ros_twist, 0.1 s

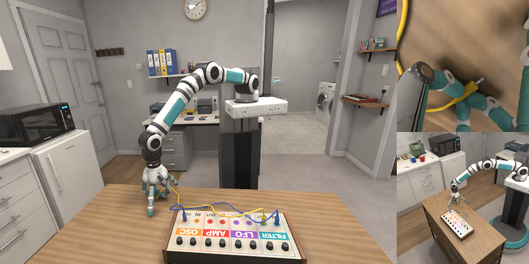R 496 -532 1, 0 -1 -100, -47 -89 1, 7, tips 0 -11 132, 104 -34 137, 7 9 132, -7 10 132, -100 -32 140. Base. Camera 1172 -397 505, -94 7 -33, 10 99 -7

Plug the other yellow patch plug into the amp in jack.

twist: {linear: {x: 0.000, y: 0.000, z: 0.040}, angular: {x: 0.00, y: 0.00, z: 0.00}}
gripper: {position: 0.000}
thumb: {thumb_x: 0.000, thumb_y: 0.000, thumb_z: 0.000}
index: {index_x: 0.000, index_y: 0.000, index_z: 0.000}
middle: {middle_x: 0.000, middle_y: 0.000, middle_z: 0.000}
ring: {ring_x: 0.000, ring_y: 0.000, ring_z: 0.000}
little: {little_x: 0.030, little_y: 0.006, little_z: 0.011}
cmd_vel: {linear: {x: 0.000, y: 0.000}, angular: {z: 0.00}}
